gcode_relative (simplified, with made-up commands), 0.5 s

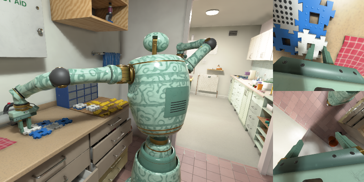R 326 -467 328, 0 0 -100, 0 100 0, 110. L 272 741 22, -1 0 -100, -58 82 0, 26. Base. Camera -662 593 445, 83 -50 -24, -51 -86 4

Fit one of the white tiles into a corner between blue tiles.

T2 G91 G1 X0.1 Y-0.5 Z-3.1 A0.3 B0.4 C0.1 S13.3
